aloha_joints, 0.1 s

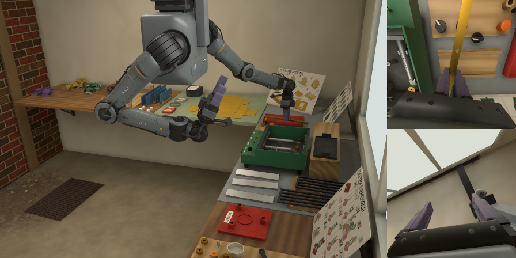R joints -53 -1 -4 136 -12 70 -3, 232 -202 598, 45 2 89, -19 98 7, 94. L joints 28 35 41 30 -15 -72 -52, 399 710 145, 0 0 -100, 25 97 0, 15. Torso joints 753. Base. Camera 528 -1395 932, -30 87 -38, 95 31 -5
[0.481, 0.606, 0.711, 0.526, -0.264, -1.265, -0.900, 0.16, -0.928, -0.021, -0.075, 2.372, -0.208, 1.223, -0.053, 1.00, 0.753, 0.000, 0.000, 0.000]

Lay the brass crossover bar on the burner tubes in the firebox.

[0.486, 0.609, 0.710, 0.520, -0.262, -1.264, -0.902, 0.00, -0.923, -0.021, -0.078, 2.369, -0.208, 1.222, -0.055, 1.00, 0.753, -0.032, -0.009, -0.030]
